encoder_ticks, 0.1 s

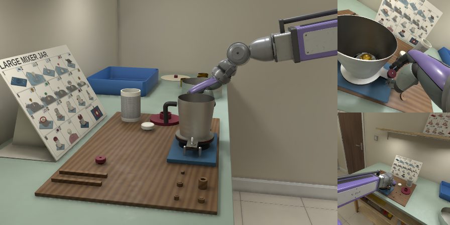R joints 12 76 29 13 -41 -3, 650 -73 78, 2 18 -98, 98 -21 -2, 27, tips 15 26 121, 25 69 123, 7 69 123, -8 30 71, -17 30 61. Torso joints 694. Base. Camera 707 933 406, 3 -95 -30, -100 -4 2
2183,2918,29,2192,1583,2016,27,15,26,121,25,69,123,7,69,123,-8,30,71,-17,30,61,694,0,0,2048

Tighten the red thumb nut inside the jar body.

2236,2927,62,2413,1445,1592,32,15,26,122,24,69,123,7,69,123,-9,31,76,-17,31,68,694,0,0,2048
